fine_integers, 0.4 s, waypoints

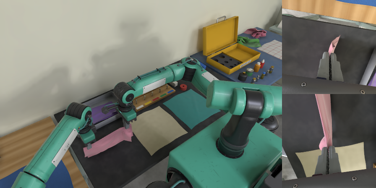R 482 108 982, 1 0 -100, 100 -2 1, 2. L 483 305 982, 1 -1 -100, 100 -1 1, 2. Base. Camera -89 434 1748, 61 -44 -65, -59 -81 0
48233,10839,98207,22402,21965,85,249,48339,30492,98195,22280,21948,4,210,0,0,0

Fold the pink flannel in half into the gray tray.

52226,10077,101831,22208,21898,327,0,52292,29698,101866,22146,21930,318,0,3,19,-1
